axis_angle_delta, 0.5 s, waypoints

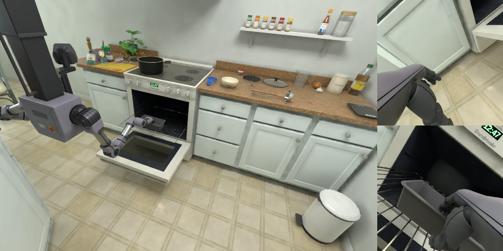R 596 -270 521, 40 3 -91, 91 8 40, 47, tips 15 15 124, 23 77 125, 5 77 125, -13 77 121, -35 80 109. L 362 463 438, 0 0 -100, -100 0 0, 96, tips 15 12 123, 26 -105 124, 5 -106 125, -16 -106 122, -40 -102 103. Base. Camera -603 -1080 1472, 79 27 -55, 36 -93 7

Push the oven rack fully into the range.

right position: -0.1 0.0 0.1; gripper: 4.8; thumb: 0.0 0.0 0.0; index: 0.0 0.0 0.0; middle: 0.0 0.0 0.0; ring: 0.0 0.0 0.0; little: 0.0 -0.1 0.0
left rotation: -0.96 -0.05 0.28 0.1
base: 0.0 0.0 0.0
